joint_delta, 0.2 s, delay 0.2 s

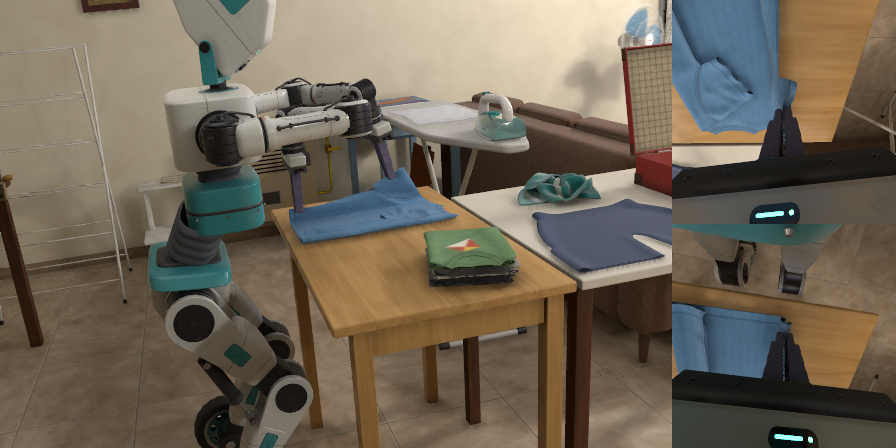R joints 91 -4 -94 110 89 -83 115, 252 94 46, 0 4 -100, 1 100 4, 4. L joints 90 30 -86 95 77 -89 73, 538 120 96, 25 2 -97, -14 99 -2, 4. Torso joints 279. Base. Camera -39 -1706 582, 20 93 -31, 97 -24 -9

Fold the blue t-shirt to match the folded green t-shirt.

R486577506581457547509497 L515474486528472520486497 B500500500
